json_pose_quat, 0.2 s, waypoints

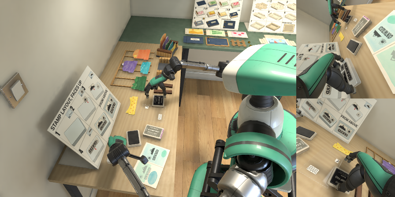R 558 -180 66, -10 14 -99, 95 31 -5, 82, tips 15 -1 124, 24 95 126, 6 96 126, -10 40 66, -22 39 59. L 589 229 55, 34 6 -94, -28 96 -4, 61, tips 16 5 124, 15 -96 125, 6 -45 63, -10 -42 56, -22 -41 51. Base. Camera 262 630 878, 28 -66 -70, -92 -39 0
{"right": {"position": [0.558, -0.180, 0.066], "rotation": [0.081, -0.589, -0.804, -0.030], "gripper": 0.082, "thumb": [0.015, -0.001, 0.124], "index": [0.024, 0.095, 0.126], "middle": [0.006, 0.096, 0.126], "ring": [-0.010, 0.040, 0.066], "little": [-0.022, 0.039, 0.059]}, "left": {"position": [0.589, 0.229, 0.055], "rotation": [0.176, -0.145, 0.974, 0.005], "gripper": 0.061, "thumb": [0.016, 0.005, 0.124], "index": [0.015, -0.096, 0.125], "middle": [0.006, -0.045, 0.063], "ring": [-0.010, -0.042, 0.056], "little": [-0.022, -0.041, 0.051]}, "base": [0.000, 0.000, 0.000]}

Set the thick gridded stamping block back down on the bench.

{"right": {"position": [0.550, -0.197, 0.054], "rotation": [0.014, -0.587, -0.809, -0.005], "thumb": [0.015, -0.002, 0.124], "middle": [0.006, 0.095, 0.126], "little": [-0.021, 0.039, 0.060]}, "left": {"position": [0.590, 0.233, 0.027], "rotation": [0.176, -0.139, 0.974, 0.015], "gripper": 0.046, "thumb": [0.017, -0.021, 0.126], "index": [0.016, -0.072, 0.126], "little": [-0.021, -0.041, 0.051]}, "base": [0.000, 0.000, -0.001]}
